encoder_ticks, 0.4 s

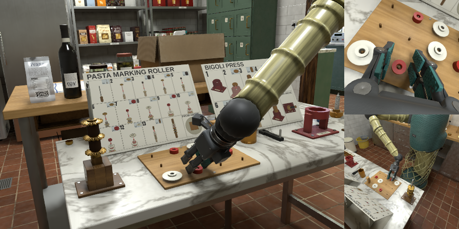R joints 103 5 49 114 29 57 117, 665 185 31, 65 30 -70, 43 -90 1, 41. Torso joints 642. Camera -57 331 373, 96 -11 -27, -13 -99 -4
3216,2104,2608,3350,2377,2700,3375,41,642

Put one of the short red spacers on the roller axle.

3216,2105,2608,3350,2377,2700,3375,21,642
